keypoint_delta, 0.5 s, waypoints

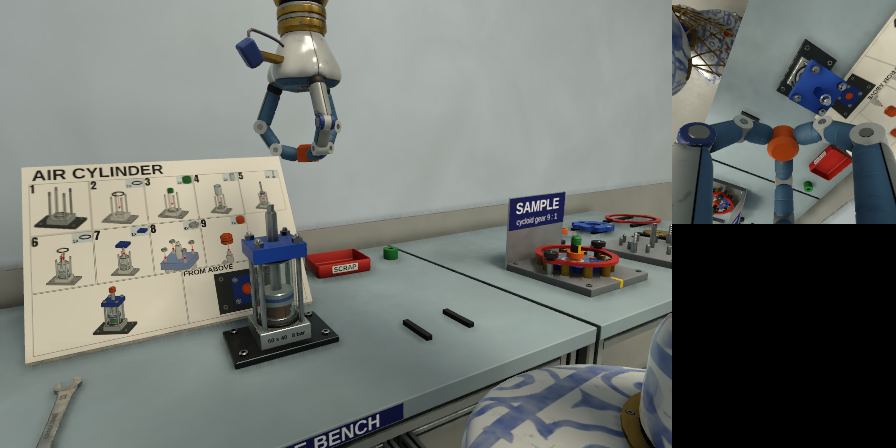R -37 13 494, -1 100 0, -43 -1 90, 22, tips 0 -20 132, 16 9 132, -16 9 132. Base. Camera 1126, -1 20 98, 100 4 0

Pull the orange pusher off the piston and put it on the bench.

R586557468494499512507499486t500514490i480489484m520489484 B500500500
